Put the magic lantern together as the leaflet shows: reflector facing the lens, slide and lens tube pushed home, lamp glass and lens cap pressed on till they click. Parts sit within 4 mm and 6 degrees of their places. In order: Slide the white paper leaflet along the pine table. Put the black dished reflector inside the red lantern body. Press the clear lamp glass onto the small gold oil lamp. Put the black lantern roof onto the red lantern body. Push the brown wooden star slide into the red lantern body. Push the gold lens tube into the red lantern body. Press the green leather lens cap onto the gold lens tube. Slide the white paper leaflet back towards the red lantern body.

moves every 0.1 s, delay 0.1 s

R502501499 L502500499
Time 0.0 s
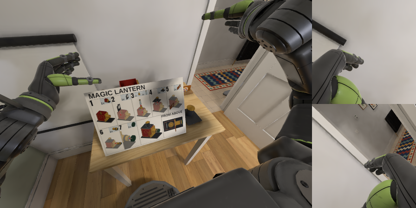C546 R549509355449513585585495552096t515488623i521606624m504606625r487607622l472604602e615551300 L446540327561515577570535438096t515512623i521394624m504394625r487393622l472396602e387592247 E482545

R503499499 L503498499
R503493499e489492513 L503492499e497493491
R503486499e489483512 L503484500e497485490
R503479499e489478513 L503477500e496480490
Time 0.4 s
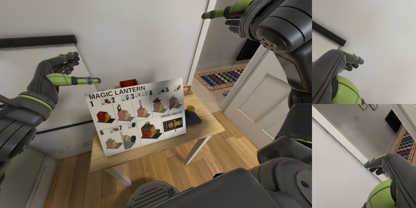C546 R549509355449513585585495552096t515488623i521606624m504606625r487607622l472604602e615551301 L446539327561515577570535438096t515512623i521394624m504394625r487393622l472396602e387592248 E482545

R503475500e487476515 L503474499e496477493
R503476500e486477515 L502475499e496478493
R503480499e487480514 L502478500e496481491
R503481499e488480514 L503479499e497482491
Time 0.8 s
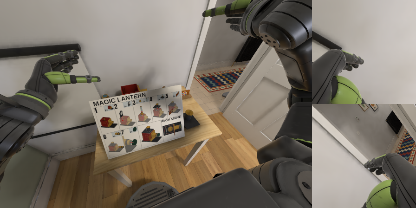C546 R550507355449513585585495552096t515488623i521606624m504606625r487607622l472604602e615550301 L446538327561516577570535438096t515512623i521394624m504394625r487393622l472396602e387591248 E482545

R503481499e488479513 L504480499e497482490
R503482499e489479512 L503480499e496482489
R504482499e489480513 L503480499e496482489
R504481499e488480513 L503480499e496482489
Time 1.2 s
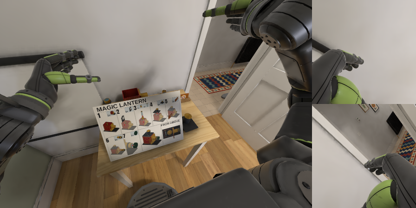C546 R550507355449513585585495552096t515488623i521606624m504606625r487607622l472604602e615551301 L446538326561515577570535438096t515512623i521394624m504394625r487393622l472396602e387591248 E482545

R503484499e489480512 L503483500e497485487
R503491500e491485511 L503490500e497490485
L503497499
hold
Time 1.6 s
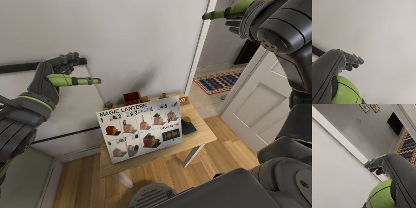C546 R550509355449513585585495552096t515488623i521606624m504606625r487607622l472604602e616551299 L446540326561516577570535438096t515512623i521394624m504394625r487393622l472396602e387592247 E482545

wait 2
R503501499
hold
Li501500500r500507501l500501500
Li502500500m501500500r500533498l502518507
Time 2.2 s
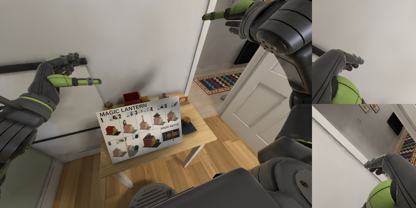C546 R550509355449513585585495552096t515488623i521606624m504606625r487607622l472604602e616551299 L446540326561515577570535438096t515512623i521394624m504394625r487395622l472396602e387592247 E482545

Lm502500500r502561474l505549500
Li502500500r502554453l507562474
Lr504530452l505543455
Lr502507473l503514462
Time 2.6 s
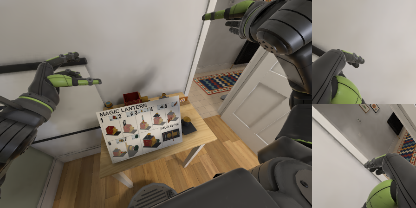C546 R550509355449513585585495552096t515488623i521606624m504606625r487607622l472604602e616551300 L446540326561515577570535438096t515512623i524395624m506394625r490459579l478461580e387592247 E482545

Lr500501492l501500481
Lr500500495l501500493
Lr500499496
Ri501500500r500494501l500499500 Ll500500498
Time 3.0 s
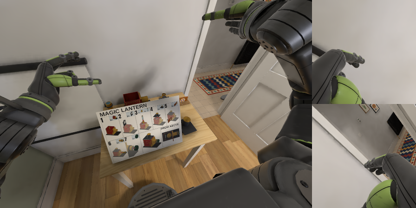C546 R550509355449513585585495552096t515488623i521606624m504606625r487607622l472604602e616551300 L446540326561515577570535438096t515512623i524395624m506394625r490460567l479461561e387592247 E482545

Ri502500500m501500500r500467498l502482507
Rm502500500r502439474l505451500
Ri502500500m502500500r502445453l507438474
Rr504470452l505457454
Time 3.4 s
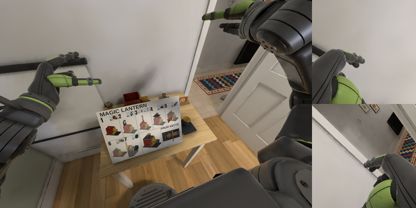C546 R550509355449513585585495552096t515488623i523605624m506606625r489546597l475554601e616551300 L446540326561515577570535438096t515512623i524395624m506394625r490460566l479461560e387592247 E482545

Rr502495472l503486462
Rr500499489l501500481
Rr500500495l501501493
R504505500499498500500t500510501i500486501m500489500 L500503502498500500500t500490501i500514501m500511500
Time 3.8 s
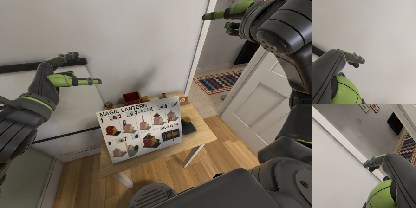C546 R550509355449513585585495552096t515488623i524605624m506606625r490540568l479539561e616551300 L446540326561515577570535438096t515512623i524395624m506394625r490460566l479461560e387592247 E482545

R504514500497494499500t500512501i500485501m500488500 L492509506494500500500t500488501i500515501m500512500
R505524501495490498500t500514501i500487500m500488500 L484517510489500500500t500486501i500513500m500512500
R507532502493487497500t500512500i500489500m500488500 L478525511486501500500t500488500i500511500m500512500
R508537502492485496500t500513500i500489500m500488500 L474531509484502499500t500487500i500511500m500512500
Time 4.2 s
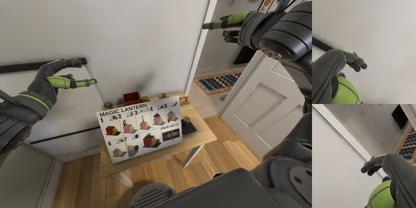C546 R550519356438521576577497563071t515503624i524588625m506591625r490540566l479539560e625553286 L439548330562527574569525432071t515497624i524412625m506409625r490460566l479461560e383589240 E482545

R508539502491485496500t500511500i500495500m500488500 L473534506483502498500t500489500i500505500m500512500
R507539502491484497500t500504500i500496500m500495500 L474536503483503498500t500496500i500504500m500505500
R507539503491484497500t500499500i500499500m501500500 L475538501483505497500t500501500i500501500m501500500
R507538504491484496500t500505500i500495500m500498500r500500499l500500499 L477539498484506496500t500495500i500505500m500502500r500500499l500500499
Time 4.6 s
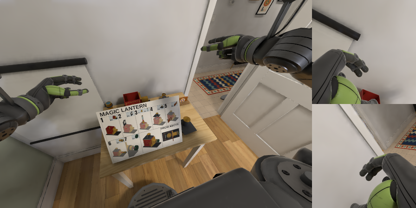C546 R550535357424534556560502580054t515512624i524580626m506581625r490540566l479539560e632547265 L427564332567541561566504425054t515488624i524420626m506419625r490460566l479461560e377584228 E482545

R506538504492484496500t500502500i500499500m500498500r500501500l500499500e499503504 L480540495485506495500t500498500i500501500m500502500r499500500l501500500e492485473
R506539504492484496500t500507499i500496499m500495499r500500499l500500499 L483541492486507494500t500493499i500504499m500505499r500500499l500500499
R505538503491484496500t500499500i500501500m500499500r500500501l500500501 L485541489486508493500t500501500i500499500m500501500r500500501l500500501
R505539503491485495500t500499500 L489542486487508492500t500501500r500500501
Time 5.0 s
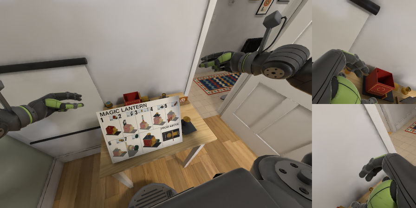C546 R551552358416544532540511591046t515517624i524577625m506578625r490540566l479539559e632545260 L418582328577546544557481420046t515483624i524423625m506422625r490460566l479461559e374578217 E482545

R503539502492484495500 L493543484489508490500r500500501
R502538501492484496500 L498543482491508489500m500499500
R502538501492484496500l500500499 L504542480492508488500r500500499l500500499
R501538501492484495500 L510538479494508487500
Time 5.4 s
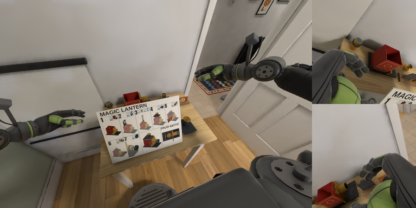C546 R551569359415552505519521596049t515515624i524579626m506579625r490540567l478539560e632547266 L416601320589537527542461418049t515485624i524421626m506421625r490460567l479461560e375579210 E482545

R500539501491484495500 L515532480497506487500
R499539500491484496500 L516525483498504489500
R498538499492484496500 L514516488499503493500
R497538498492484496500 L510509492499502496500
